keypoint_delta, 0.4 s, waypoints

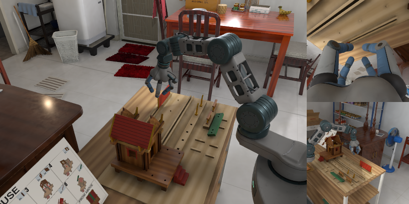R 11 677 1080, -15 98 14, -98 -17 12, 42, tips 0 -30 157, 30 0 157, 0 30 157, -30 0 157. Base. Camera 870, -1 57 82, 100 2 0

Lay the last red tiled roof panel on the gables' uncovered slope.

R536573625491492543504502493t500501500i500500500m500500500r500500500 B500500500
